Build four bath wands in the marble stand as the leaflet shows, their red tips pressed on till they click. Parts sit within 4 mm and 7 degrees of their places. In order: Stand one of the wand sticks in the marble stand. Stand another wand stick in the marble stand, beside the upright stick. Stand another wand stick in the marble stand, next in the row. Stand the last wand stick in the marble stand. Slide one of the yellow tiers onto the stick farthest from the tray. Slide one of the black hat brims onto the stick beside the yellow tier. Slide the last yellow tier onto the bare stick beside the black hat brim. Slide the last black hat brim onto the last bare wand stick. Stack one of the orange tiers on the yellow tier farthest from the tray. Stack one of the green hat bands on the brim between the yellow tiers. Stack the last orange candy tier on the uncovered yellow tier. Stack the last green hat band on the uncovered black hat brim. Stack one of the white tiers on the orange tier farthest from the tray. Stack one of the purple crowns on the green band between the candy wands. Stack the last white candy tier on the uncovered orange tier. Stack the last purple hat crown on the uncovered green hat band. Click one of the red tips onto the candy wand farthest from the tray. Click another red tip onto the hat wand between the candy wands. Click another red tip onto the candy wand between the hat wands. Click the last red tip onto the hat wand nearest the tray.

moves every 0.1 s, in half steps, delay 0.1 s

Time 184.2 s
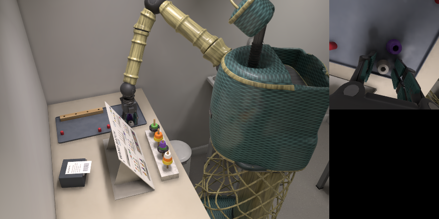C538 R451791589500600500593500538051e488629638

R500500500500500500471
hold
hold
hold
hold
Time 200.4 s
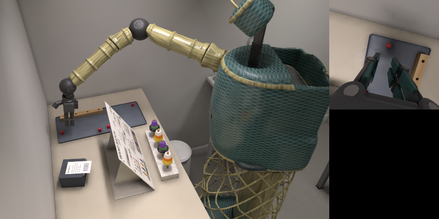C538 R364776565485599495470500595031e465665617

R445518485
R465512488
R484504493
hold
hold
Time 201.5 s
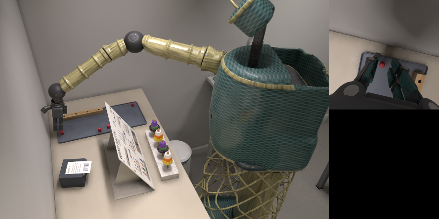C538 R353780562484599495470500595031e462672610

hold
hold
R500514500
R497528499
R497536499
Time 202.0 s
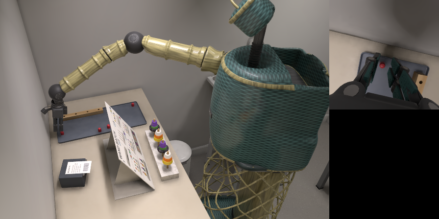C538 R353783562484599495470500595031e461675609

R498534501
R503528501
R502516499e501514504
R500506500
hold
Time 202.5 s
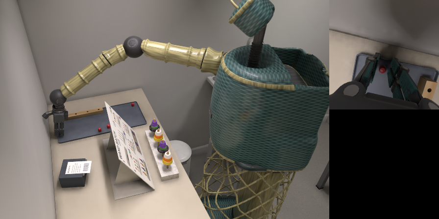C538 R352790562484599495470500595031e461679609

hold
R501500497500502500469
hold
hold
hold
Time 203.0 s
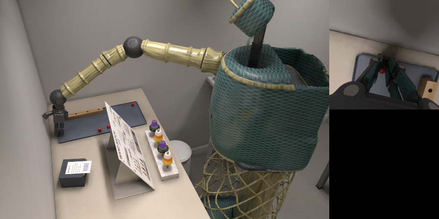C538 R352790562484599495471500596018e461679608

hold
R500498500
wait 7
R503482501
R504466500
R517454504
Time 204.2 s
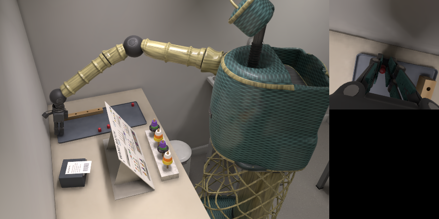C538 R353786562483598495471500596018e461676609

R531452509
R551442515e529430551
R567432517e537420561
R577426517e542418563
R580428514e547420559
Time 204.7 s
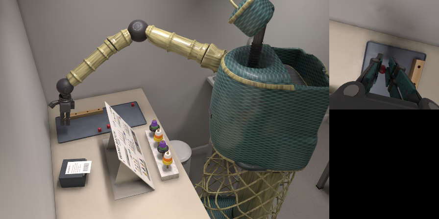C538 R368770566482598495471500596018e469656623

R585434508e548424552
R588440504e549430548
R592446505e550434547
R594450509e554438545
R590450521e559444552
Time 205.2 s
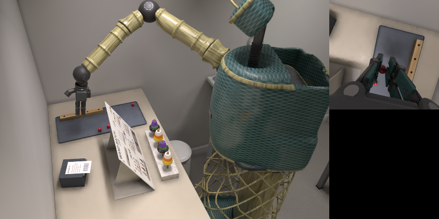C538 R392754569482598495471500596018e484636637

R586448533e565448556
R585446537e568454559
R586448533e570462558
R589450523e570462552
R594458510e566464543
